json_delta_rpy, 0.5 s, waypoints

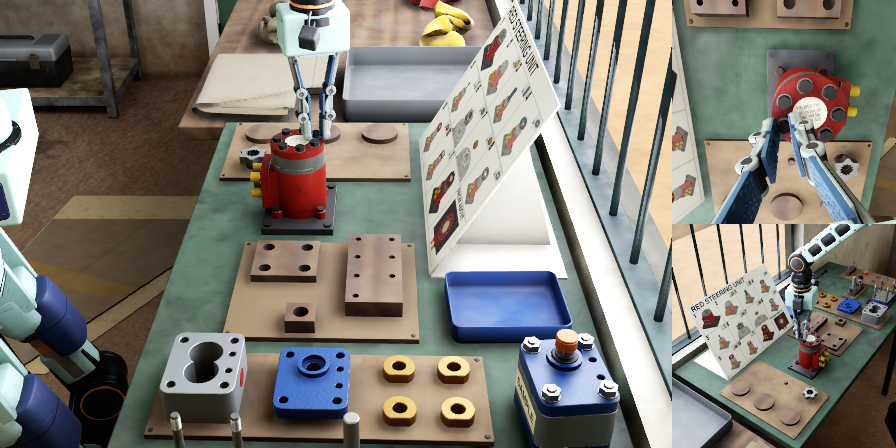R 515 57 968, -1 1 -100, -100 -2 1, 14. Base. Camera 314 -1095 1527, 16 83 -53, 98 -21 -2

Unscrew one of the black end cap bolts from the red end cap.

{"arm": {"position": {"x": 0.5, "y": -0.3, "z": 0.3}, "rotation": {"roll": -0.1, "pitch": -0.3, "yaw": 6.1}, "grip": 0.14}, "base": {"forward": -0.1, "left": 0.1, "turn_left": 0.0}}
